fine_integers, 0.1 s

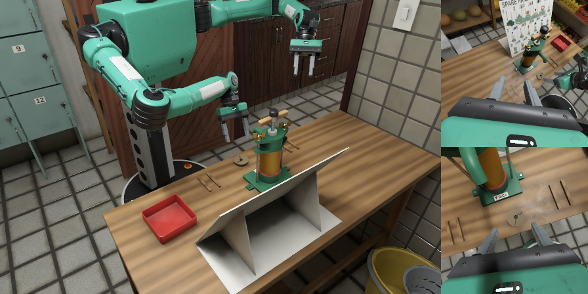R 501 21 100, 42 -17 -89, -37 -93 0, 74. L 617 255 314, 39 -60 -70, -84 -55 1, 42. Base. Camera 1154 -720 768, -57 57 -59, 72 69 -3
50118,2143,10002,29162,-5584,7062,7354,61660,25465,31352,22887,-12343,9499,4226,0,0,0

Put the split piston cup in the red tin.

50303,1893,7210,28974,-5664,7545,7354,61675,25422,31351,22883,-12348,9499,4226,-3,0,-1
